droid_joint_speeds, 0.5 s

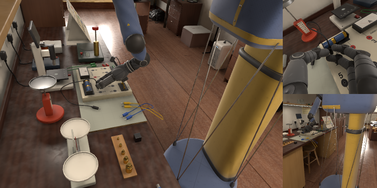R joints 79 20 -136 111 -54 -80 -57, 696 -137 840, 80 -10 -60, -35 -88 -31, 0, tips 0 -12 159, 15 14 162, -15 -1 156. Torso joints 892. Base. Camera 733 730 1431, -24 -77 -59, -97 23 9

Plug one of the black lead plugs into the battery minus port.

[-0.03, 0.02, 0.03, -0.01, -0.03, -0.03, -0.01, 1.00, 0.000, -0.016, 0.012, 0.000, 0.013, 0.009, 0.000, 0.013, 0.008, 0.000, 0.000, 0.000, 0.000]
